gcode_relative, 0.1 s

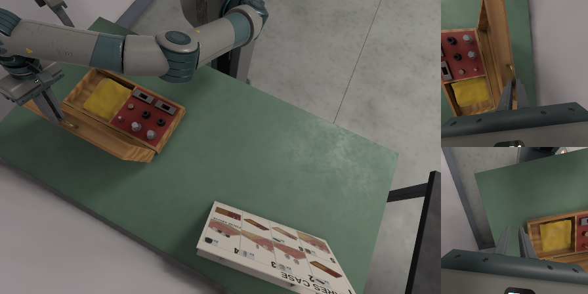R 562 -224 178, 0 1 -100, -1 100 1, 22. L 777 149 269, 24 9 -97, 91 33 26, 10. Base. Camera 658 676 900, -26 -22 -94, -73 68 4

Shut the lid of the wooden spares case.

T2 G91 G1 X-1.2 Y-0.7 Z0.0 A0.0 B0.0 C0.0 S6.7
